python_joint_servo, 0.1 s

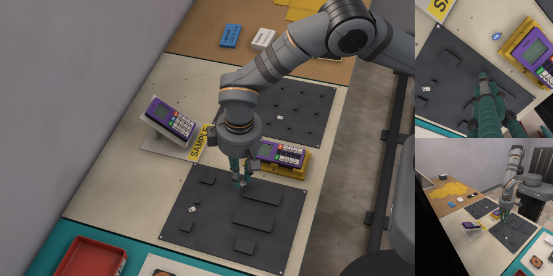R joints 71 -98 47 84 -15 56 21, 501 46 820, 1 0 -100, -16 -99 0, 19. Torso joints 695. Camera 265 735 1830, 27 -59 -76, -94 -34 -7
arm.servo_j([1.236, -1.702, 0.819, 1.473, -0.264, 0.980, 0.368])
arm.gripper.move(0.019)
torso.move(0.695)

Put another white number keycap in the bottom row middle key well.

arm.servo_j([1.375, -1.817, 0.798, 1.488, -0.272, 0.999, 0.745])
arm.gripper.move(0.016)
